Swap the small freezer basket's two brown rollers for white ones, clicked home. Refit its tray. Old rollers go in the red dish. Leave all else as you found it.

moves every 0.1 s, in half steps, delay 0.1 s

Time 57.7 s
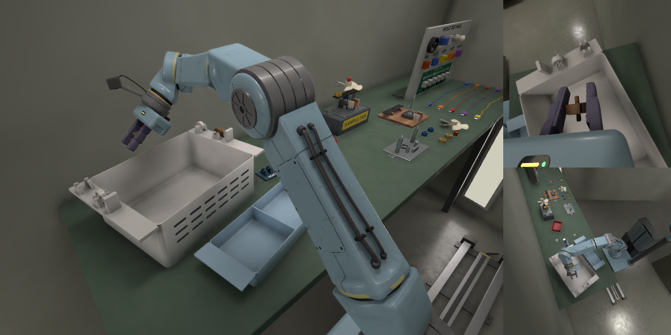C534 R437573386441564452439503579027e513532345

R589502566502522496500
R591500566502522496500
R591500566500520496500
R589500566500520496500
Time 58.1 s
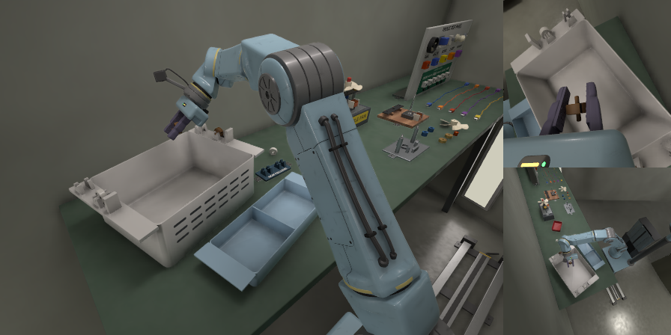C534 R456573401435566462453504588027e523528347

R589502566502522496500
R591502566502522496500
R589502566499522497500
R591502566499522497500
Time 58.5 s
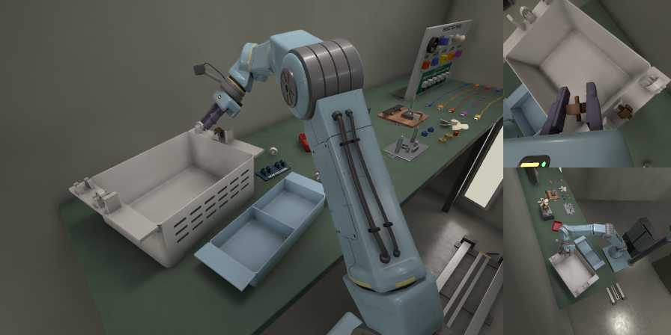C534 R476573415432568473468505594027e531528350

R591500566502522496500e526510525
R591500566502522496500e525514527
R591502566502522496500
R589502566502522496500
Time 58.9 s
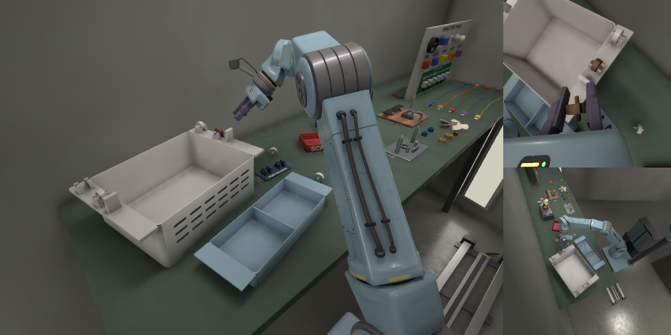C534 R495574430430570485484505599027e537530356

R591500566502522496500
R593502567499522497500
R593500567499522497500
R589502566502522496500
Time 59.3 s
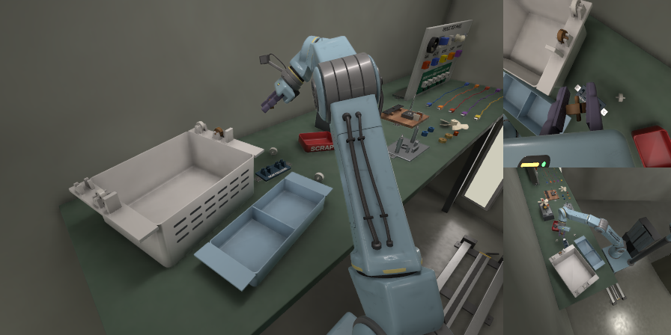C534 R515574445430572497500505600027e545535364

R591502566502522496500
R593504567502522496500
R593510567502522496500
R588514563502524496500
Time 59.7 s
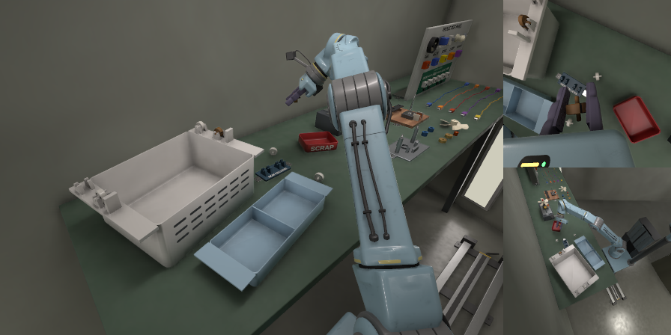C534 R535574460433574508517504598027e555545374

R583520561502524496500
R570524550501522498500
R554528541501518498500
R546528535501516498500
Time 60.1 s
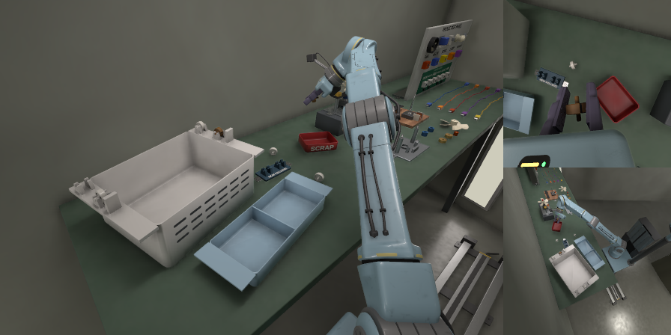C534 R551579472437575519533503594027e568559384

R546536535502518496500
R550554535502522496500
R550568535502524496500
R540576529500524496500
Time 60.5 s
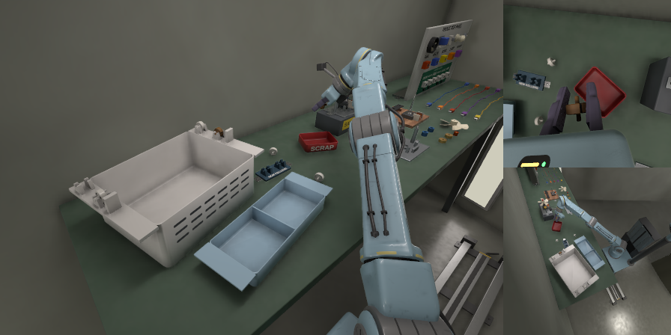C534 R561589480442576529547502588027e575569387

R527576518500520496500
R511566509502516496500
R507556505501512498500
R502538501499508497500
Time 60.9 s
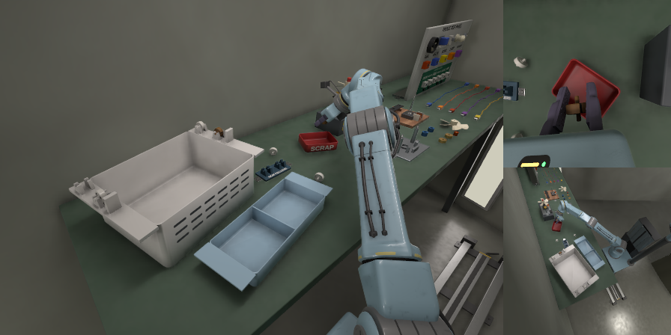C534 R567604484448577537558500581027e571566387

R501516498
R500504500500500500500
hold
R500500500
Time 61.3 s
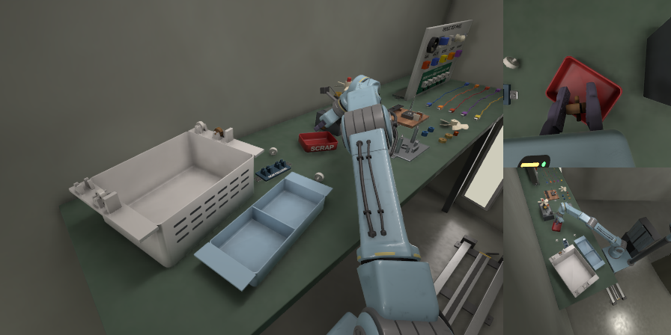C534 R567608484450578538560500580027e569565386

R502504501
R510514502
R516528503
R516538503
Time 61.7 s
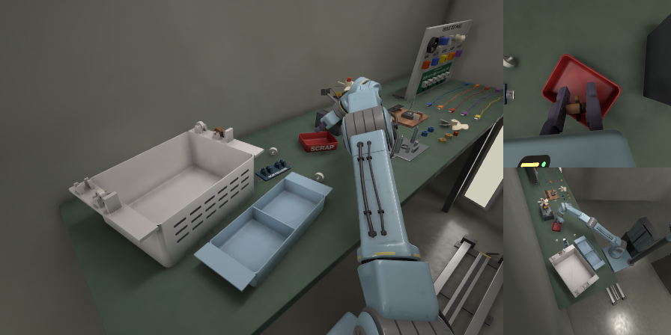C534 R568610484450578538560500580027e570566387

R514544502
R508540501
R503530499
R500522500
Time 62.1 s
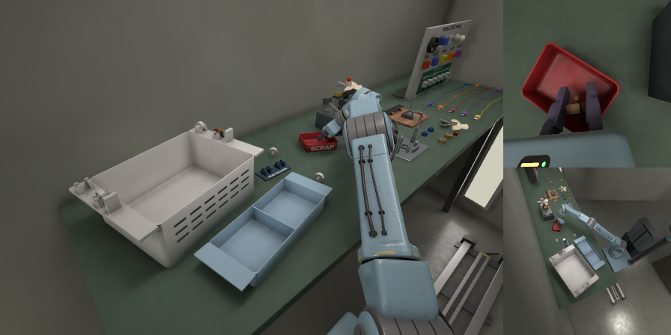C534 R571619484449578538560500580027e572570388

R500516500
R500508500
hold
hold
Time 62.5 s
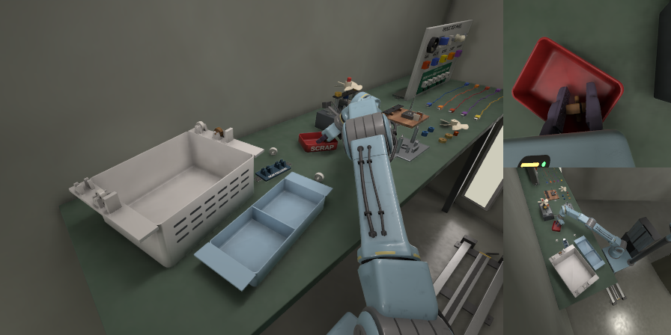C534 R571621484450578538560500580027e571570388

hold
R500500500500500500510
R500500500500500500508
hold
hold
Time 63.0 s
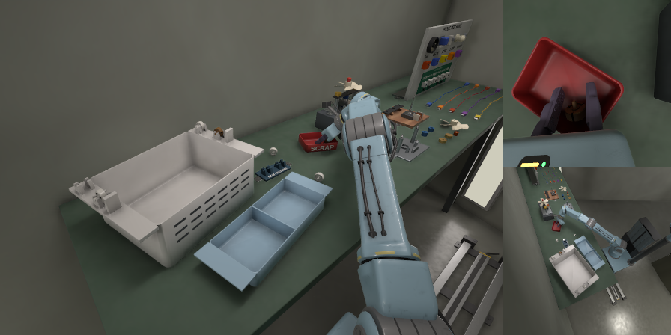C534 R571621484450578538560500580035e571571388

hold
hold
hold
R502482501
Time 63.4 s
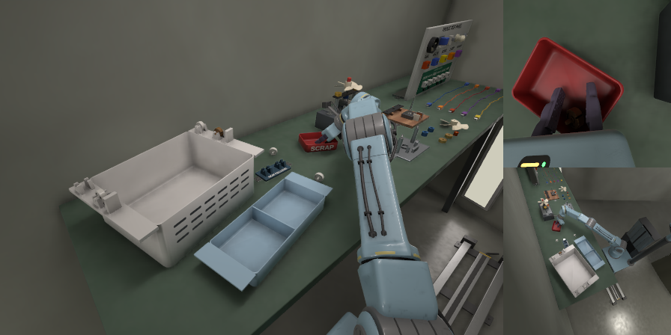C534 R571621484450578538560500580035e571570388

R503464503500498500507
R501454498500490500500
R494460489499482502500
R488468477500472504500
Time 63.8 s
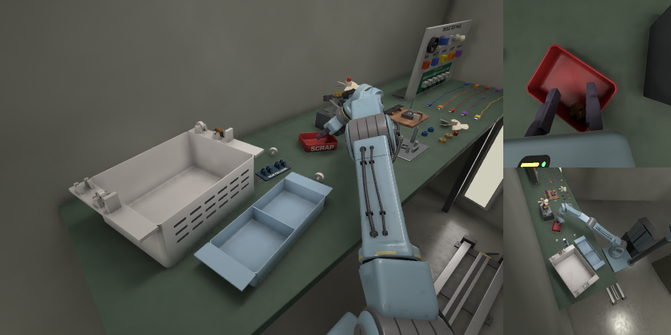C534 R571614484448578535556500583042e573571388

R485480465500464504500
R482490457498462505500
R477494453498462505500
R478498451500462504500
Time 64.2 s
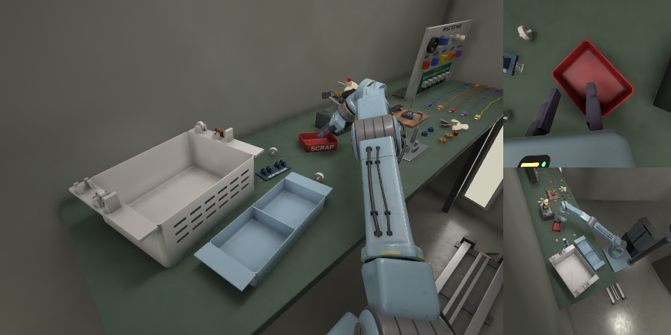C534 R567610476438576520533503594042e576571388

R479498449500462504500
R479496449498462505500
R479498449498462505500
R480500447498462504500
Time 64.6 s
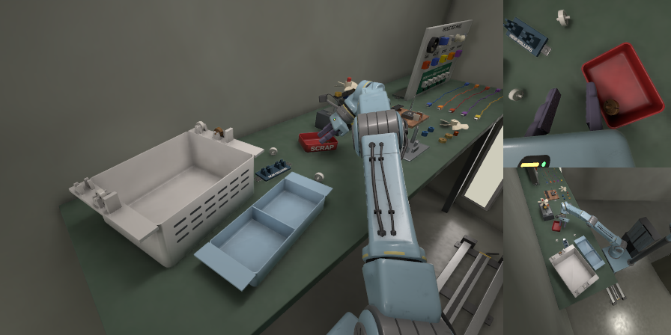C534 R563609465432574501505503600042e576568387

R480498447498462504500
R480498447498462505500
R481500448498462505500
R481498448498462504500e485482494
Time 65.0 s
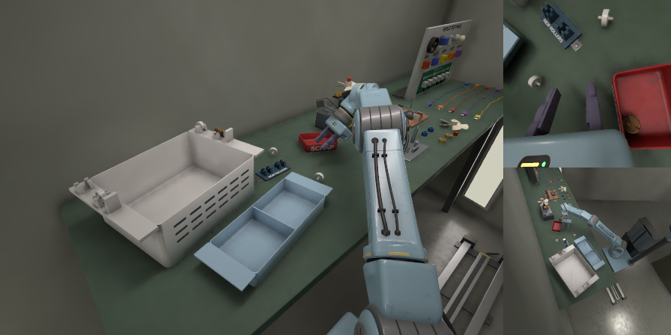C534 R559609454432571481477504597042e574564385

R481498448498462504500
R480498447498462504500
R481498448498462504500
R481496448498462504500
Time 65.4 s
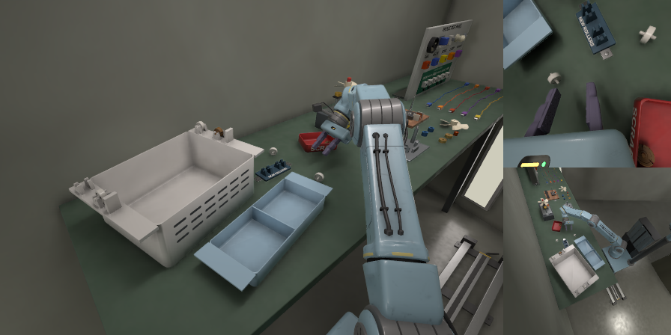C534 R555609443438569463451503587042e572559383

R483498449498462505500
R485500450498462505500
R485502454498462504500
R486506457500462504500
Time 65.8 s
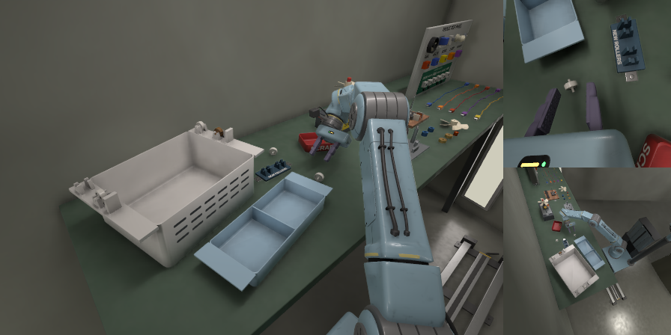C534 R552609432449566445428502570042e571555381

R488510462500464504500
R492518473498470504500
R496522485499478502500
hold
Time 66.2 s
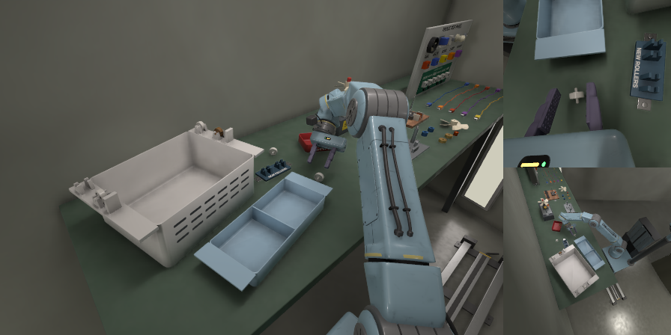C534 R550611424462565434413500550042e569553380

R501504498500496500500
hold
hold
R506512501500504500500
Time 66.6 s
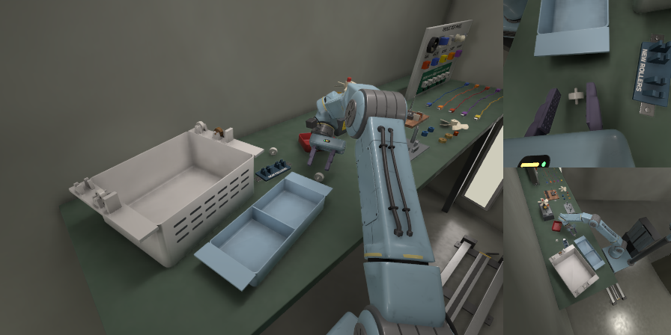C534 R550613424464565433412500547042e568554381

R513524501500508500500
R513534499500508500500
R507534499
R505530498500502500500
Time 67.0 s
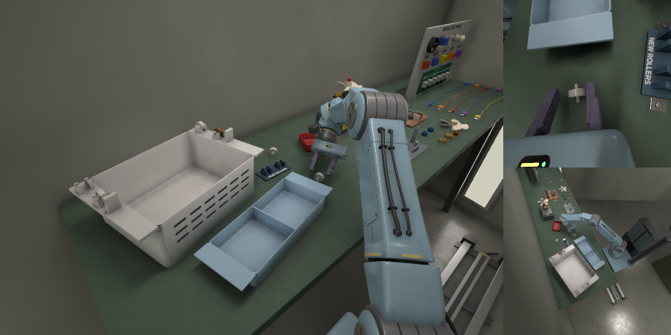C534 R552618424461565435414500551042e569555381

R505520498
R503510497
R501504498
hold
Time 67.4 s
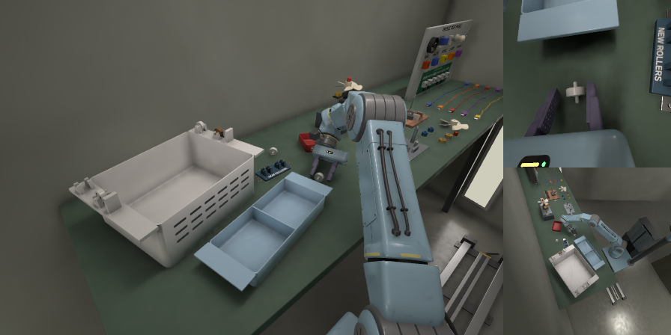C534 R553622424461565435414500551042e570556382

R500500500500500500460
R500500500500500500460
R500500500500500500460
hold
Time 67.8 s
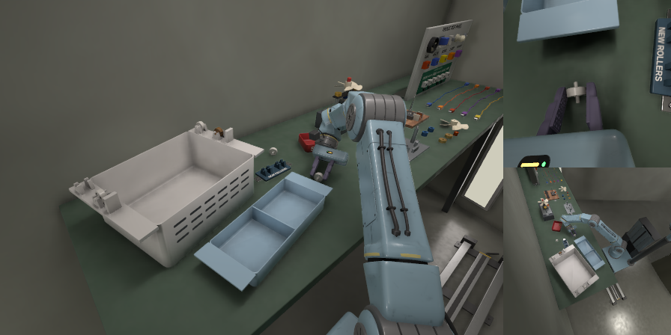C534 R553622423461565435414500551028e570556382

hold
hold
hold
hold
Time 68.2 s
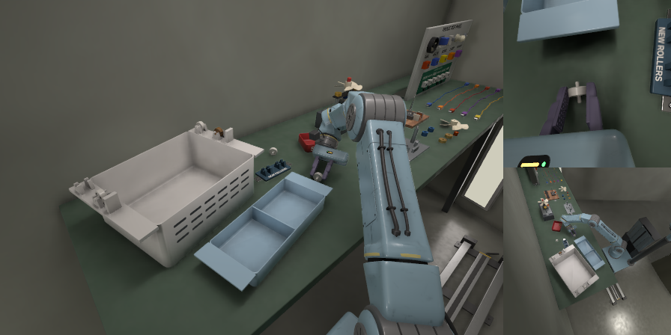C534 R553622423461565435414500551027e570556382

R500482500
R500460500
R496432498
R488416497
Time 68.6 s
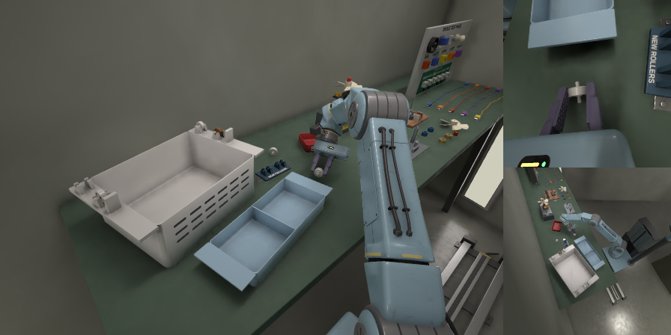C534 R553616423461565435414500551027e570555381

R474406490
R459406484500502500500
R440416478
R424428473
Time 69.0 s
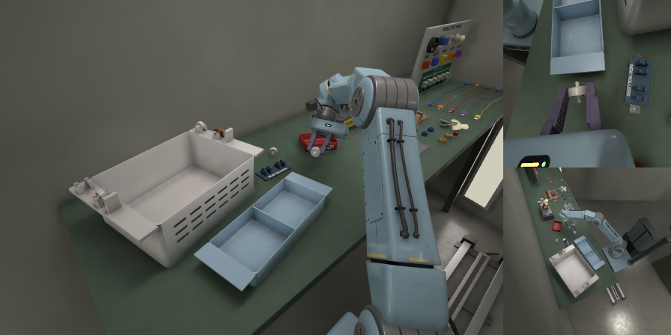C534 R546596421460566436415500552027e568546375

R415446469497502501500
R408456466
R404468464500502500500
R400476464
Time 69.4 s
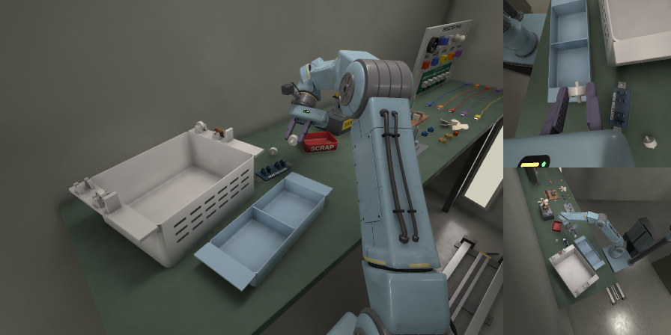C534 R527584413460565435415500553027e559537368

R401484463500502500500
R401488463
R401490463
R398492464500502500500
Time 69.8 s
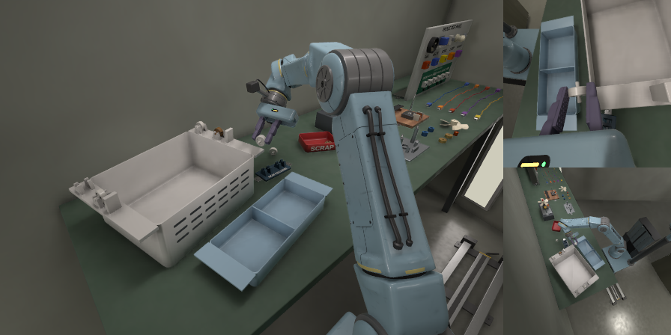C534 R505581405459565436416500554027e547531361

R398494464
R401494463
R401494463
R399492462500502500500
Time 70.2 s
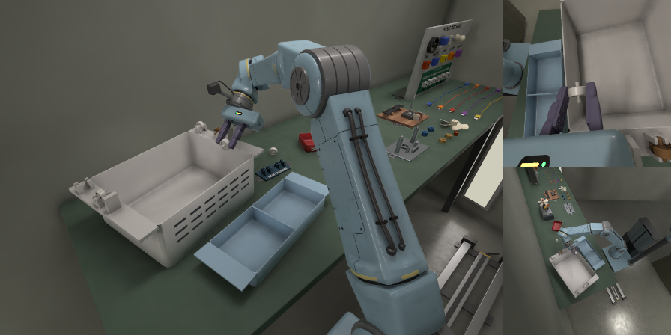C534 R483580396459565436416500554027e535530356

R398492464
R398492464
R398494464502502501500e444512479
R401494463e444514478
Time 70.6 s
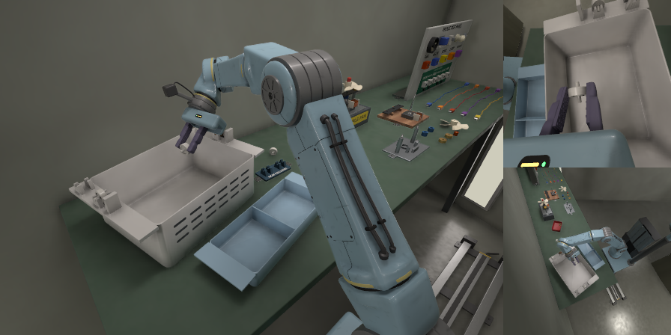C534 R461578388458565436416500555027e524531352

R399494462500502500500
R396494463
R401494463499502502500
R399492462
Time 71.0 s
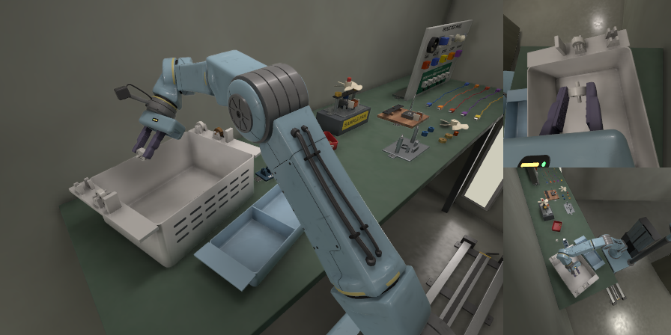C534 R439577379458565437417500556027e512535348

R401494463
R402498465500502500500
R415504469
R434514475
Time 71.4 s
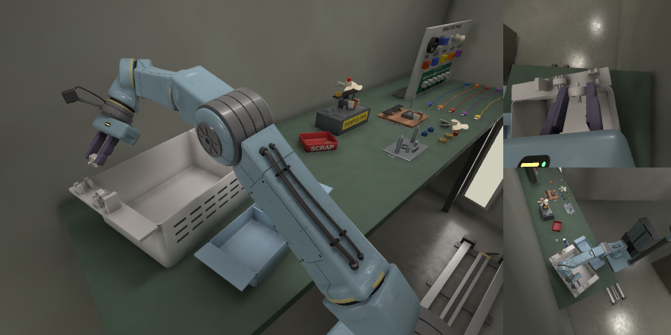C534 R417576371457565437418501557027e500544346

R462524487
R486528496
R500520500
R502512501
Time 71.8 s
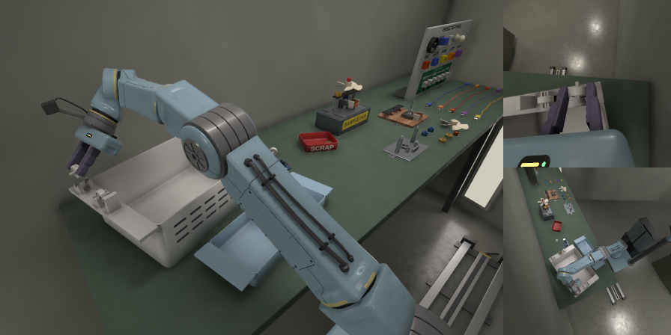C534 R411580368457565437418500557027e494550346

hold
R502504501
hold
R500500500
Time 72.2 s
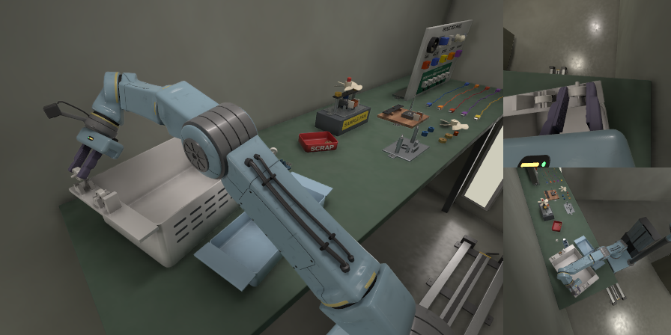C534 R411582368457565437418500557027e494550346

hold
hold
R500504500
R502506501
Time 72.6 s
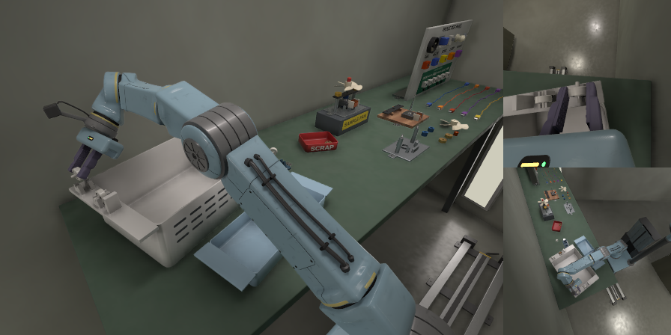C534 R411582368457565437418500557027e494550346

R500508500
R500510500
R500514500
R500514500
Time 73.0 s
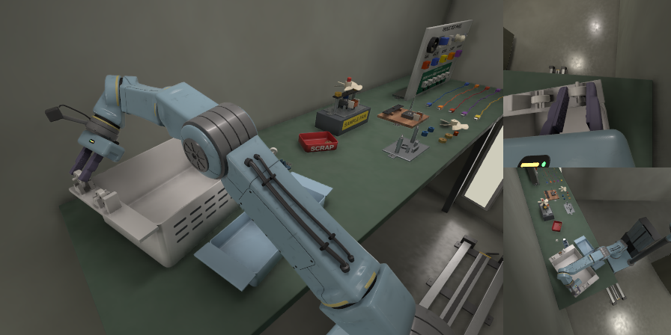C534 R411584368457565437418500557027e494550346

R500508500
hold
R500500500
hold
R500502500
R500512500
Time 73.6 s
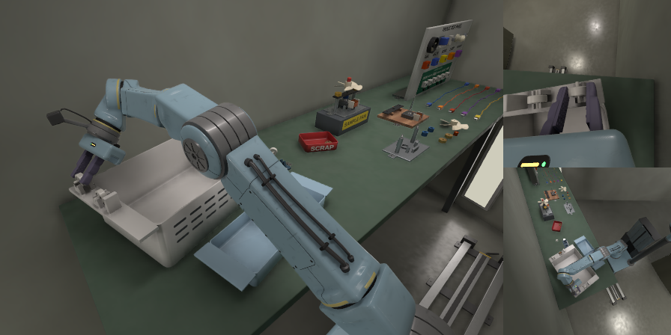C534 R411585368457565437418500557027e494550346

R500520500
R500526500
R500526500
R499536502
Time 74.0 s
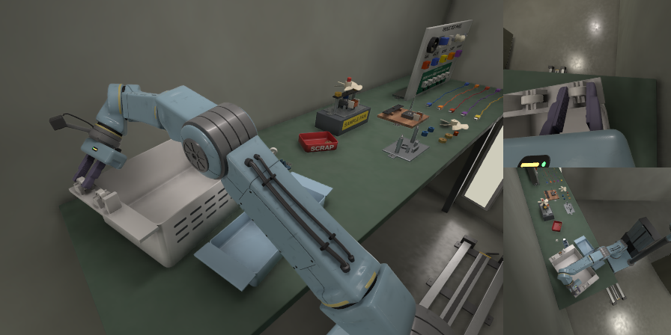C534 R411588368456564437418500557027e494550346

R499546502
R499548502
hold
hold
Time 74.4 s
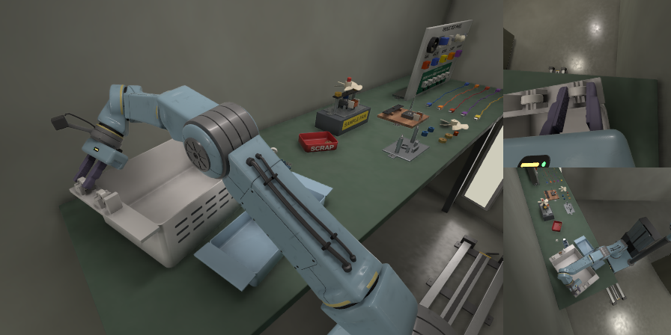C534 R411588368456563436418500557027e494550346

R497528503
R497510503
R495500502
R497494503
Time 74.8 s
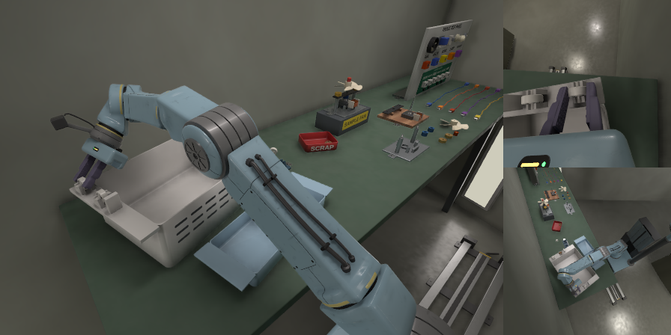C534 R411588368456564437418500557027e494550346

R498490499503500499500
R501488498
hold
R502496501
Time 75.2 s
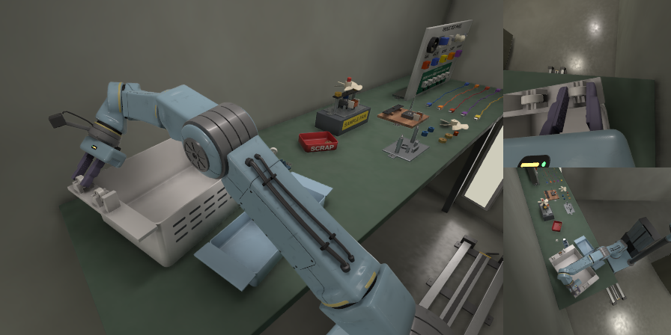C534 R411587368456564437418499557027e494550346

hold
hold
R502504501
R502508501502500496510
R502506501502500496506
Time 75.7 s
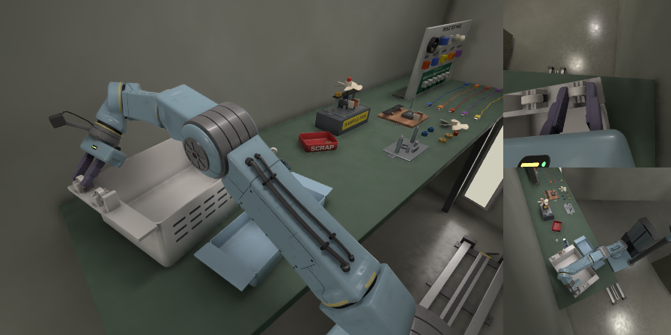C534 R411587368456564437418500557027e494550346

hold
hold
R500502500500500500500
hold
hold
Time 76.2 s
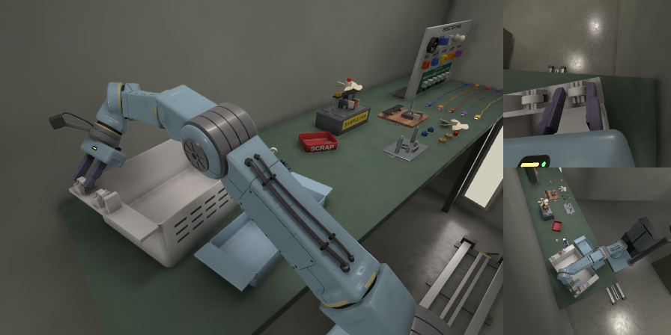C534 R411588368456565438418500557033e494550346

R500500500
R500490500e497490497
R500474500e497474497
R500460500e499460497
R500452500e500454500
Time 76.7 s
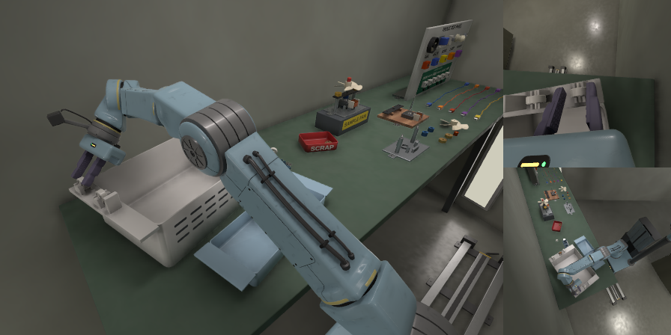C534 R411585368456565438418500557033e493547345

R500448500e502454501
R500452500e502456501
R500464500e500458500
R500482500e498468499
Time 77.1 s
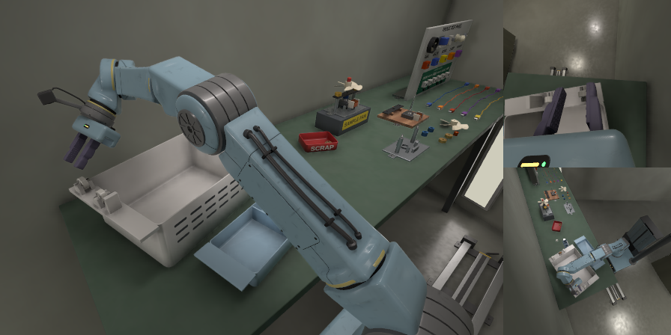C534 R411574368456565438418500557033e494538345

Re498488499
hold
hold
hold
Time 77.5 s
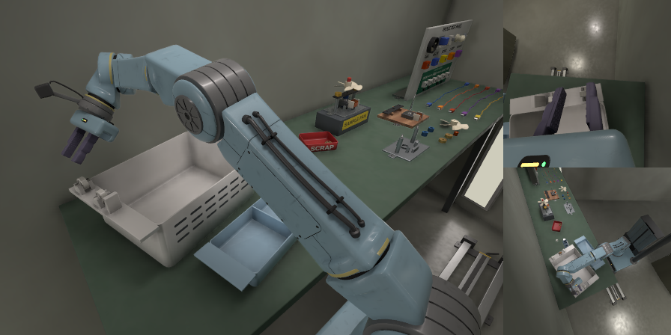C534 R411572368456565438418500557033e493534345

hold
B500497500
B500490500
B500479500
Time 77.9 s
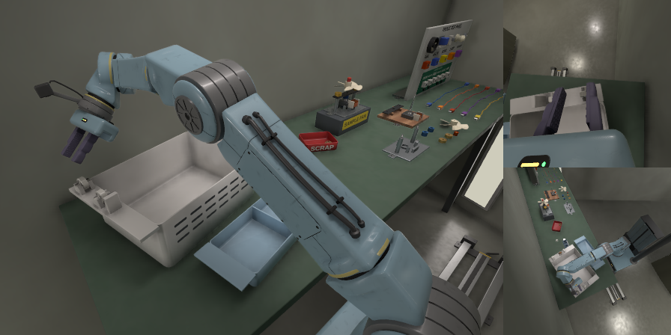C534 R411572368456565438418500557033e494534346

B500468500
B500458500
B499451500
B499444500
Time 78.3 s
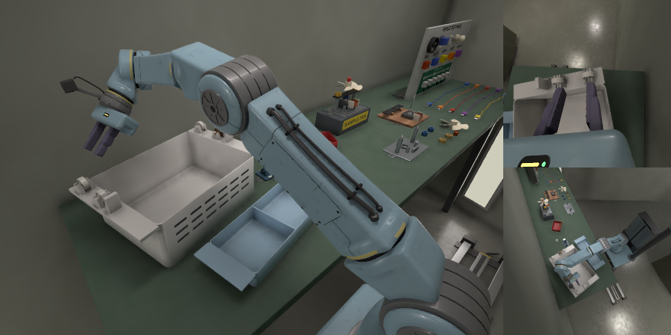C534 R421572376456565438418500557033e503534354

B500440500
B500436500
B500435500
B500436500
